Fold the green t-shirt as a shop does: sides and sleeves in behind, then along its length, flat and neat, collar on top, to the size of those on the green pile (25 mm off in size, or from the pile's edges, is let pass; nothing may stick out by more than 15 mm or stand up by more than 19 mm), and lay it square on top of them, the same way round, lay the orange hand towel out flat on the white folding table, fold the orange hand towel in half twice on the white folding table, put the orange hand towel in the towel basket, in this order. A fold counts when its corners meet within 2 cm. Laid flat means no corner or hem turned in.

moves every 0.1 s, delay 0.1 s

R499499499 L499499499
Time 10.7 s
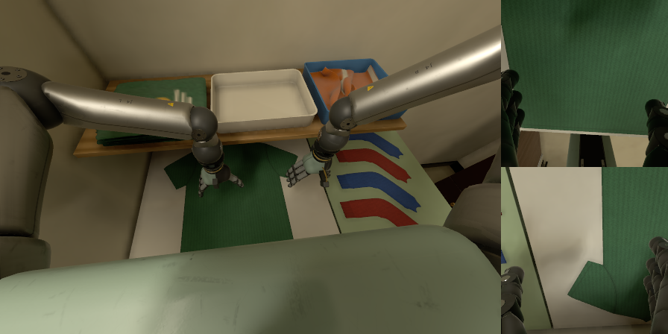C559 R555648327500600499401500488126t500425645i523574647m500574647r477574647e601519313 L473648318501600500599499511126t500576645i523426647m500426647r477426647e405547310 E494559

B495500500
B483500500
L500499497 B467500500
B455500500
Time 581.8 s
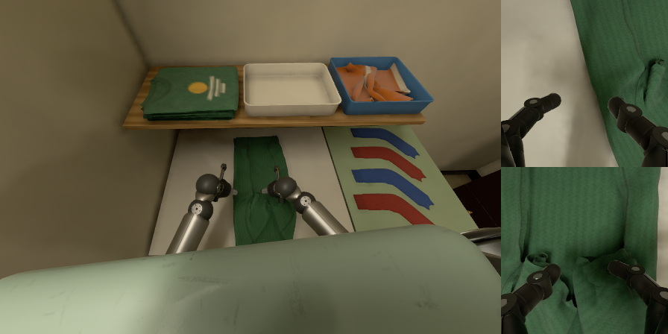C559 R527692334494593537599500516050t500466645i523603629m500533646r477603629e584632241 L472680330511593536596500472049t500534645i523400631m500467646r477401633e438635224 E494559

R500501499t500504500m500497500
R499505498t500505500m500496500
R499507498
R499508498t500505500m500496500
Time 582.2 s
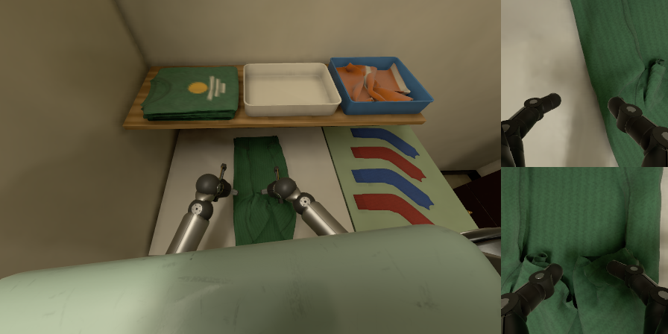C559 R526693334494593537599500517044t500468645i523603629m500530646r477603629e584632241 L472680330511593536596500472049t500534645i523400631m500467646r477401633e438635224 E494559

R499509498t500504500m500496500
R499510498t500501500m500499500
R500510498t500508498i500498502m500488497r500498502
R500510497t500501500i500499500m500499501r500499500e502499503
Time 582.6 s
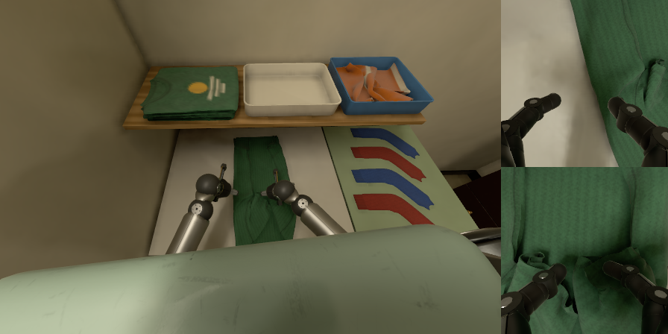C559 R526698333494593537599500516036t500472645i523603629m500526646r477603629e585631242 L472680330511593536596500472049t500534645i523400631m500467646r477401633e438635224 E494559

R499509497t500504499m500496499e502499503
R500509498t500499501i500501499m500503502r500501499e501500503
R500508498i500504496r500504496e500500502
R499507498i500504496m500502501r500504496e499500501
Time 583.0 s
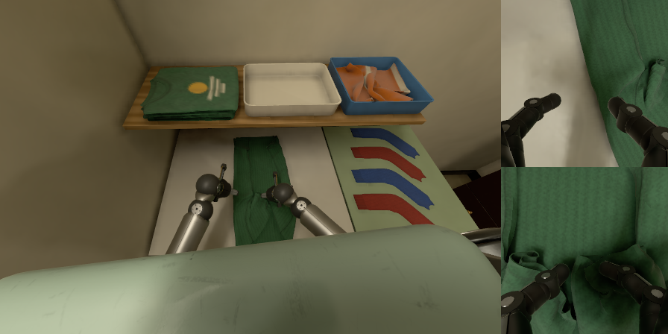C559 R526702333494593537599500516031t500475644i523599632m500523646r477599632e585631243 L472680330511593536596500472049t500534645i523400631m500467646r477401633e438635224 E494559

R499505498t500499500r500504497e499500501
Ri500504496r500504496e500500501
Ri500504496r500503497
Ri500504496r500501499
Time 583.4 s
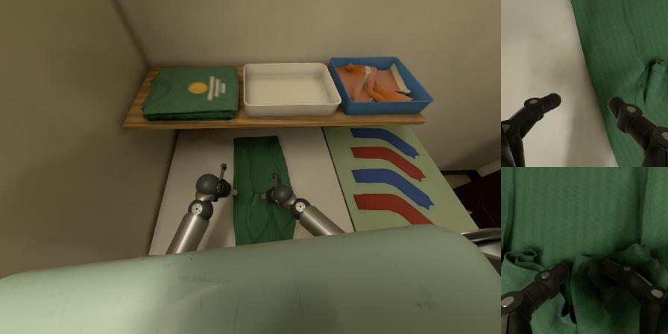C559 R526704332494593537599500516033t500474645i523600632m500525647r477603629e586631243 L472680330511593536596500472049t500534645i523400631m500467646r477401633e438635224 E494559

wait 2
R500500500
hold
R500500500
R500501499
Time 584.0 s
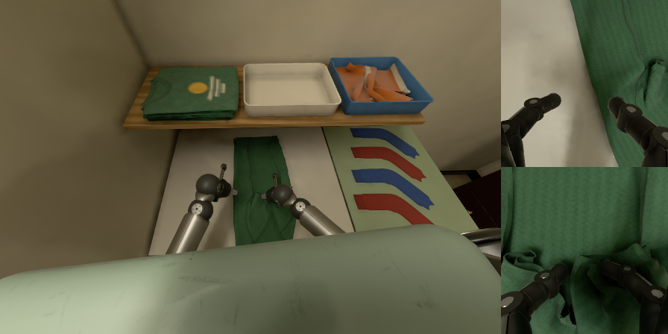C559 R526704333494593537599500516034t500473645i523599632m500525647r477603629e585631243 L472680330511593536596500472049t500534645i523400631m500467646r477401633e438635224 E494559

hold
hold
R500500500
hold
hold
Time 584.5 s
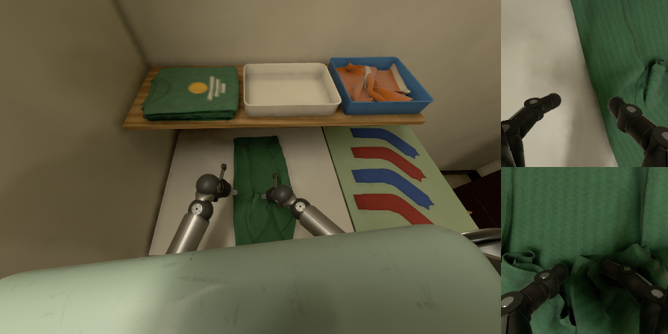C559 R526705333494593537599500516034t500473645i523599632m500525647r477603629e585631243 L472680330511593536596500472049t500534645i523400631m500467646r477401633e438635224 E494559

hold
hold
R499500499
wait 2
R500500500
R500501500
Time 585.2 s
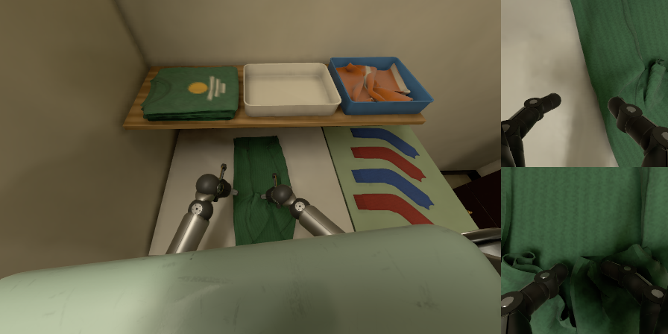C559 R526705333494593537599500516034t500473645i523599632m500525647r477603629e585631243 L472680330511593536596500472049t500534645i523400631m500467646r477401633e438635224 E494559

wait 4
R500500499
hold
hold
R499500500
R499501500
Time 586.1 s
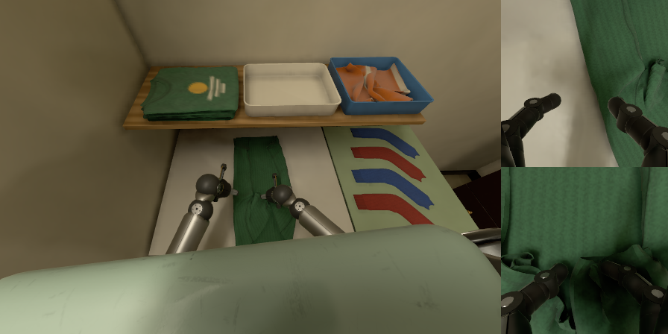C559 R526706333494593537599500516034t500473645i523599632m500525647r477603629e585631244 L472680330511593536596500472049t500534645i523400631m500467646r477401633e438635224 E494559

hold
hold
R500500499
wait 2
R499500500t500503500i500503497m500497500
R498500499t500505500m500495500
R497500499
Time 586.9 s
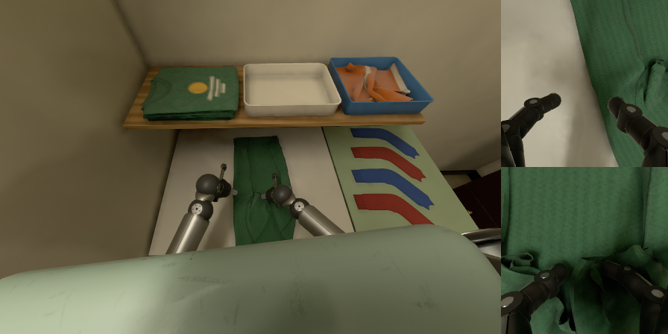C559 R526706333494593537599500516033t500474645i523599632m500524646r477603629e585631244 L472680330511593536596500472049t500534645i523400631m500467646r477401633e438635224 E494559

R497500499t500505500m500495500
R497500499t500505500m500495500
R497500498
R497500499t500505500m500495500
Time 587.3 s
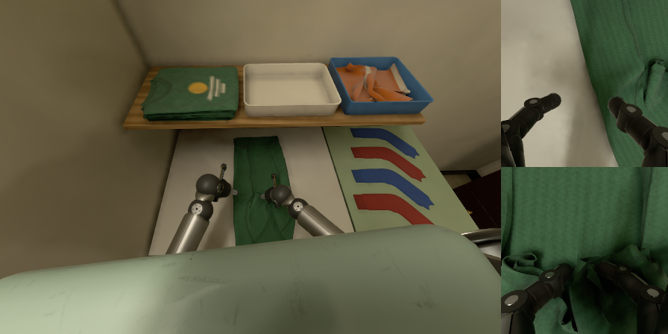C559 R525706333494593537599500516022t500480645i523599633m500519646r477603629e584632244 L472680330511593536596500472049t500534645i523400631m500467646r477401633e438635224 E494559

R497500499t500505500m500495500
R497500499
R497500499t500505500m500495500
R497500499t500505500m500495500
